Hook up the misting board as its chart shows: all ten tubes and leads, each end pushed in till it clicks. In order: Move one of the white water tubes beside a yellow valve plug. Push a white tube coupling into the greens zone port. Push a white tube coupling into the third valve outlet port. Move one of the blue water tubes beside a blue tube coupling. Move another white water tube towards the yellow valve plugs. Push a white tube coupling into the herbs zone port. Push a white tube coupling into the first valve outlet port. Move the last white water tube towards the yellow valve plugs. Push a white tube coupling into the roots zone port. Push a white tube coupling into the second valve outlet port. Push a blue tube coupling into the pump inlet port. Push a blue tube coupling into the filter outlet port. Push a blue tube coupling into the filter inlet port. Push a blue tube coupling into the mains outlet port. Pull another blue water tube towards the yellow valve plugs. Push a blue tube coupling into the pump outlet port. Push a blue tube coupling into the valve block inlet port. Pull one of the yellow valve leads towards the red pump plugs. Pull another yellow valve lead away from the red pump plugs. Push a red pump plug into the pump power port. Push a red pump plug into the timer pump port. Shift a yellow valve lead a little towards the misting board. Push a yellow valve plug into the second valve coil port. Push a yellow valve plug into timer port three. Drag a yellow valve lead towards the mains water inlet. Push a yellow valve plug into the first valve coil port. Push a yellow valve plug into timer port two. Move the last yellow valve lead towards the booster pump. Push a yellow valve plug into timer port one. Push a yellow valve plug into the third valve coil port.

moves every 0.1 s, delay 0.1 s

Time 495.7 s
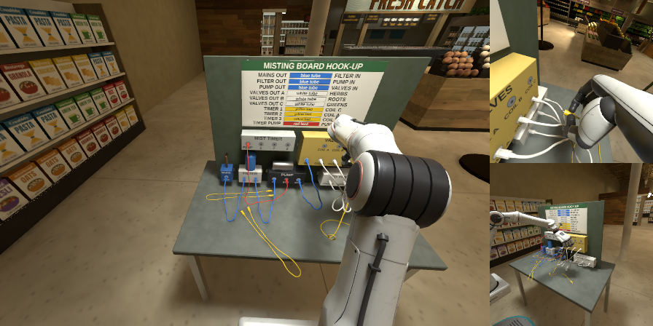C535 R626620424506594534599499487000t524552654i527578657m509564588r486561579l469560572e558545305

R495487537501491501500
R497492528501495500500
R499497517502498500500
R500499507502499500500
hold
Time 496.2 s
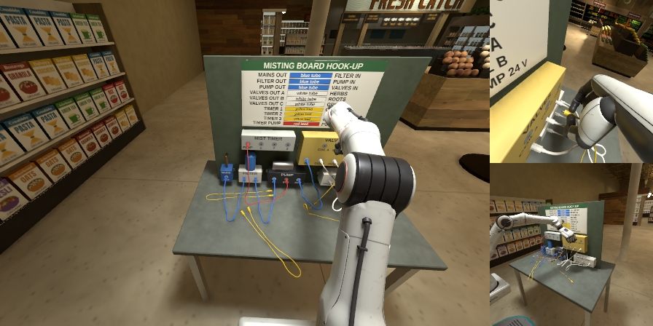C535 R624616437502594534600500496000t524552654i527578657m509564588r486561579l469560572e559551313

Rt505521489i503480487
Rt505517492i503484490m500500499r499501499
Rt504512494i501488492m500501498r499501498l500501499
Rt504510495i502490494m500500499l500500499
R501499499
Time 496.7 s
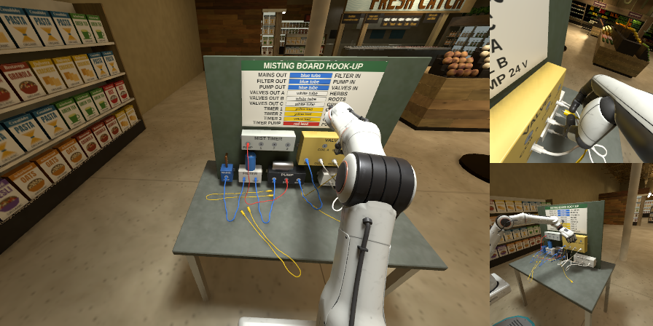C535 R624616437502594535600500496000t525552655i526578657m509565587r485562578l468560571e559551313

Rm500499501r500500501l501499501
hold
hold
hold
R500498511496498500500
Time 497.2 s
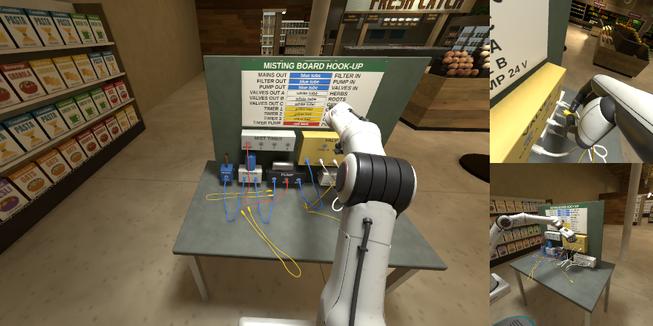C535 R624616437502594535600500496000t525552654i526578657m509564588r485562579l468560572e560551313

R500498521493497500500
R499501520495498500500t503513494i502488493m500500501
R500500512t504515493i503486492
R500497506t504517491i504484490
R500498504t504517492
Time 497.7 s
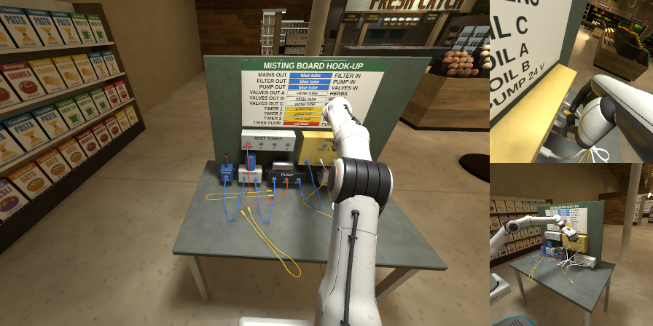C535 R624616445501596529600499498000t525552654i526578657m509564589r485562579l468560572e562561323

R500499504t503512494i502488493m500501499r500500499
R500500503t503510495i502490494
R500499502t503512495i502489494
Rt504514493i503487492m500499501
Rt504516492i503485491
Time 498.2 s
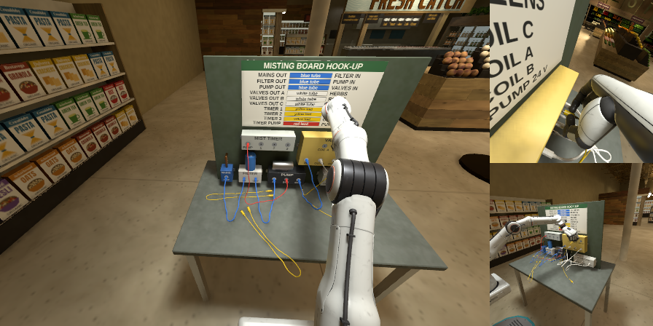C535 R624616447501596529600499498000t525552654i526578657m509565588r486562579l468560572e562563325

Rt504519491i503483490r500500501
Rt504521489i504481488
Rt505523488i504479486
R499498501i503478485
R500499502499501500500
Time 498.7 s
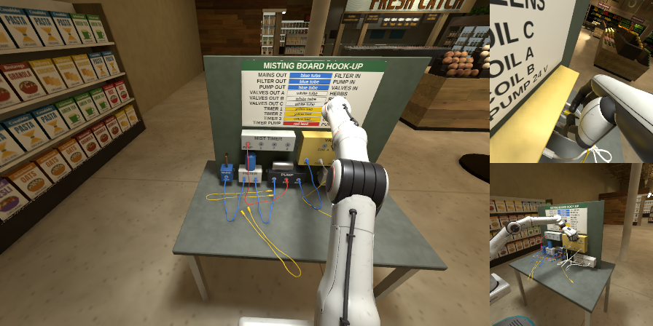C535 R624616447501596529600499498000t524552655i526578657m509564589r486562580l468559572e562563325

R500499504499502500500
R500499506499502500500
R500499507499503500500
R500500507
R500500504499502500500
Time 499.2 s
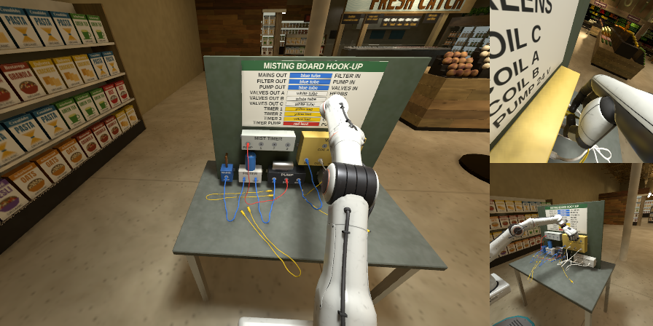C535 R624616449502596527600500494000t524552655i526578657m509564589r486562580l468559572e563569330

R500499504500501500500t504522488
hold
hold
hold
R500499502
R500499500
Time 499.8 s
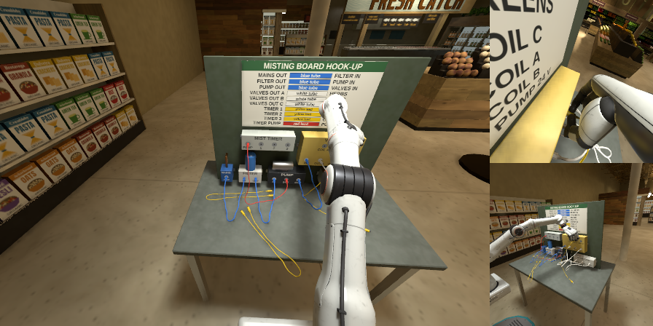C535 R624616449502596527600500493000t522553654i526578657m509564589r486562580l468559572e563570331

R500499499t504517491i504483489
R500498499t501506497i501494497
Rt500499500i500501500
R500499499t500499500
Rt500498500i500502500
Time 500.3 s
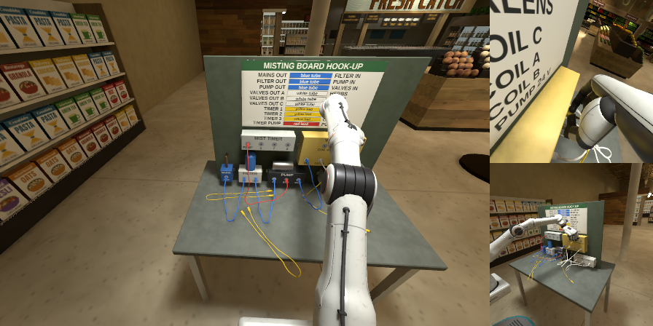C535 R624616449502596527600500493000t522551654i526579657m509564589r486562580l468559572e562569330

Rt500497500i499502500
Rt501494500i499507500m500499503r500499502l500499502
Rt502492500i499510499m500499508r500500505
Rt501495500i499507499m500497510r500499506l501499505
Rt501499500m500499510r500499504l502497509
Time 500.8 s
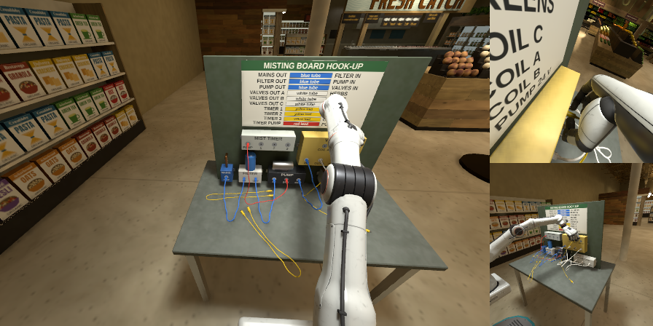C535 R624616449502596527600500493011t524543654i525589656m509562597r486561584l468558575e562570330

Rm499500508r500496506
Rm500500503r500497505l500500504
Rm500501503r500498505l500500503
Rr500500503
Rr500500503
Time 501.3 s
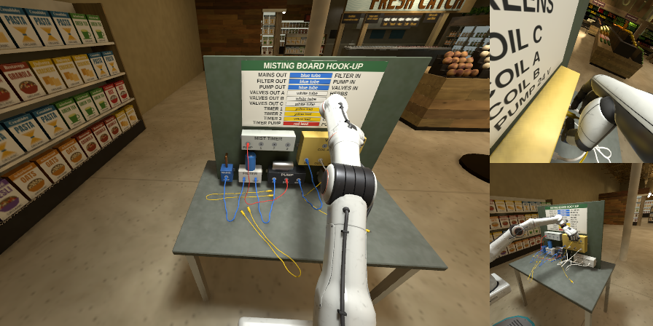C535 R624616449502596527600500493011t524544654i525590656m509562605r486557592l469556584e562570330

hold
hold
R499497493t500494500i499505500
R499495486t500492500i499507500
R499492479
R499493472500502500500
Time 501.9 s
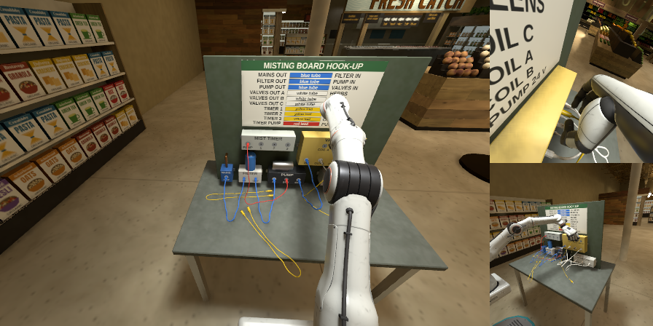C535 R624615444502596527600500493021t524537654i524596657m509562605r486557594l469556584e561562324

R502498459500507500500i500501500
R506503448499513499500
R509509445499520499500
R510514449499526499500
R512518451499529498500
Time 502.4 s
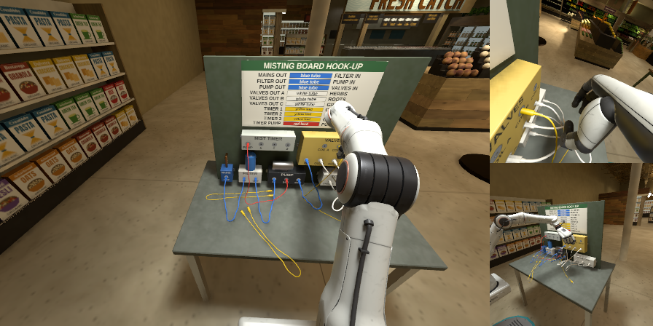C535 R628618419511596527594499465022t524536654i524597657m509562605r486557594l469556584e559549310

R514520452498529498500
R514521451498529498500
R515522452498530498500
R515522453498530498500
R515523455499529499500
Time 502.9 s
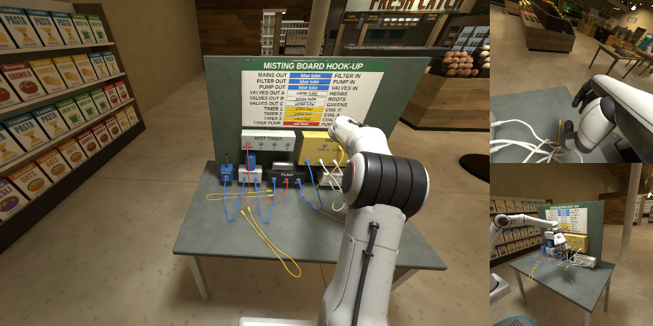C535 R637629393526595517562496422022t524536654i524597657m509562605r486557594l469556584e561549310

R516523455499529499500
R516524455498530499500
R516524456498530498500
R516524456499530498500
R516523457499529499500
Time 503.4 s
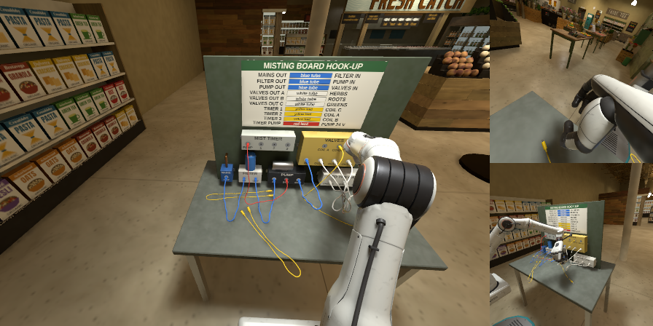C535 R646642368534594500512496401022t524536654i524597657m509562605r486557594l469556584e571554313

R516523457499529499500
R517524458500530498500
R517524459500529498500
R517523459500529499500
R516523459500529499500
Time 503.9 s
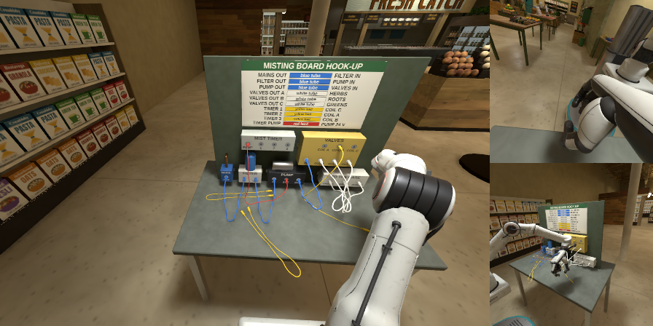C535 R656655345532593482458497409022t524536654i524597657m509562605r486557594l469556584e585563313

R516522460500529498500
R516522461500528498500
R516521462500528499500
R515520463500528499500
R513517469501526498500
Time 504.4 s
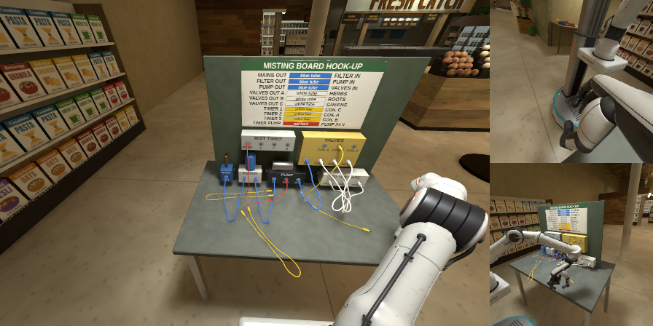C535 R664667323520592467417498445022t524536654i524597657m509562605r486557594l469556584e602573307

R511513475501522498500
R508509481501516499500
R505507487501510499500
R501503493500505499500
hold
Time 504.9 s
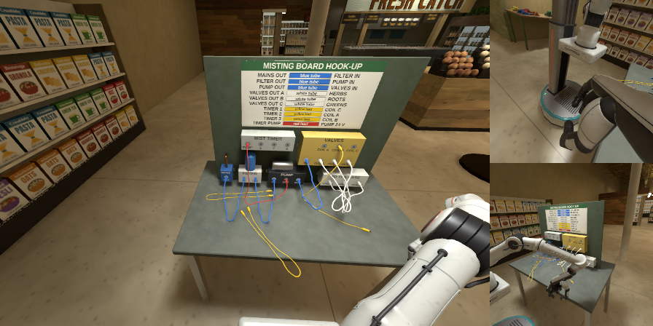C535 R668673314512592463405500470022t524536654i524597657m509562605r486557594l469556584e609579302

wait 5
R499499500
hold
hold
hold
B504501500
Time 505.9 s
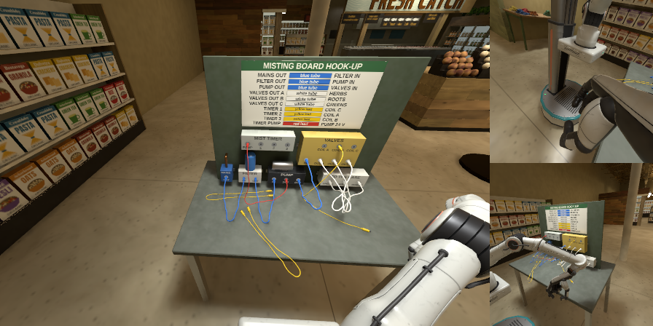C535 R668673314512592463405500470022t524536654i524597657m509562605r486557594l469556584e609579302

B514503500
B528506500
R498500502 B541508500
B551510500
B556511500
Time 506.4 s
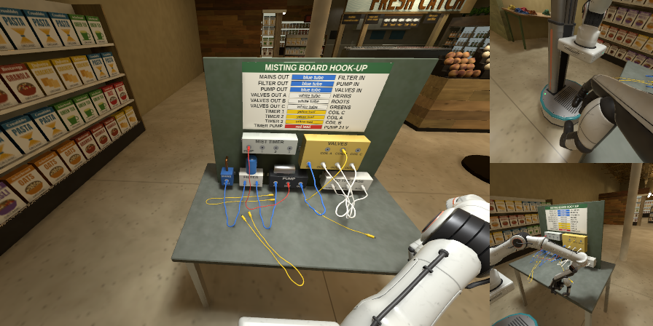C535 R668673315512592463405500470022t524536654i524597657m509562605r486557594l469556584e609578305

B557511500
B553511500
B544509500
B533507500
B519504500
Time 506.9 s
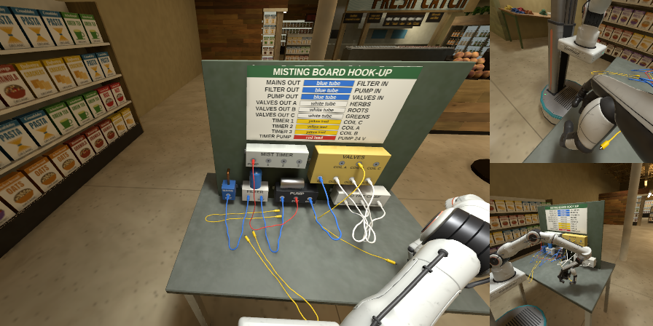C535 R668673314512592462405500470022t524536654i524597657m509562605r486557594l469556584e609578302

hold
hold
hold
hold
hold
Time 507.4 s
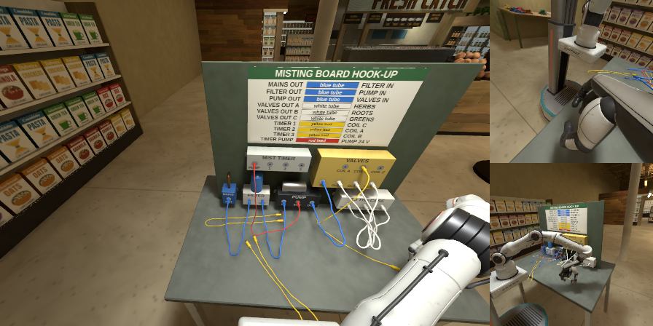C535 R668673314512592463405500470022t524536654i524597657m509562605r486557594l469556584e609578302

hold
hold
R499497489
R500496478
R501502471
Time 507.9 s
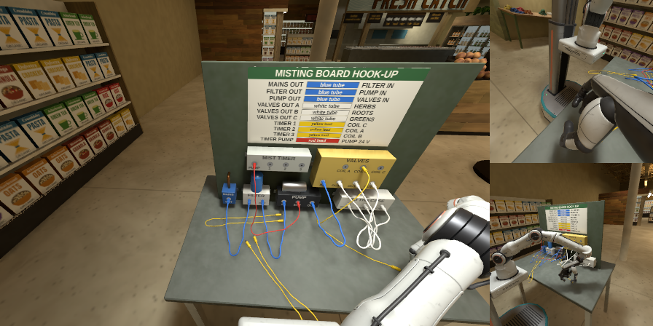C535 R668672310512592463405501470022t524536654i524597657m509562605r486557594l469556584e609576299

R502512475
R502523497
R501530519500499500500
R500529528
R498523528
